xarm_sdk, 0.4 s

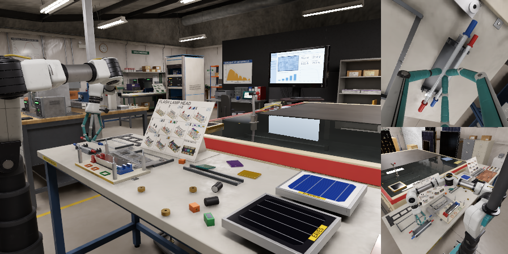R 385 270 60, -19 -3 -98, -97 -15 19, 9, tips 0 -14 199, 7 6 198, -8 6 198. Base. Camera -7 -1174 374, 59 79 -18, 80 -60 -2
arm.set_servo_cartesian([385.2, 269.6, 59.9, 168.8, -0.2, -81.3])
arm.set_gripper_position(43)
arm.move_thumb(0.0, -13.7, 199.1)
arm.move_index(7.4, 5.7, 198.4)
arm.move_middle(-7.6, 5.8, 198.3)
base.move(0.0, 0.0, 0.0)

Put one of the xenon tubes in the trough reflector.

arm.set_servo_cartesian([342.6, 194.4, 95.1, 168.7, -0.3, -81.2])
arm.set_gripper_position(0)
arm.move_thumb(0.0, -10.7, 197.6)
arm.move_index(5.3, 2.8, 197.4)
arm.move_middle(-6.5, 3.2, 197.4)
